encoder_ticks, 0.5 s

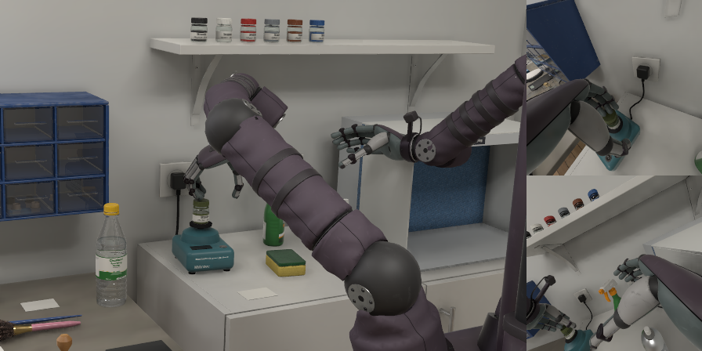R joints -21 8 -13 131 -18 -37 59, 634 -106 267, 51 79 -35, 86 -43 28, 114, tips 15 -24 137, 21 109 141, 4 109 141, -13 110 136, -28 111 118. L joints 16 47 51 70 89 -72 -79, 754 136 163, 28 -20 -94, -60 -80 -1, 60, tips 15 -5 140, 21 -79 141, 4 -80 141, -12 -80 135, -27 -83 121. Torso joints 423. Camera -904 948 626, 85 -47 -22, -48 -88 4
1815,2144,1905,3536,1847,1627,2716,114,15,-24,137,21,109,141,4,109,141,-13,110,136,-28,111,118,2230,2585,2627,2843,3060,1229,1144,60,15,-5,140,21,-79,141,4,-80,141,-12,-80,135,-27,-83,121,423

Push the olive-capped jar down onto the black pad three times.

1815,2144,1905,3536,1847,1627,2716,114,15,-24,137,21,109,141,4,109,141,-13,110,136,-28,111,118,2230,2564,2636,2840,3080,1215,1128,60,15,-4,139,21,-79,141,4,-80,141,-12,-80,136,-27,-83,121,423
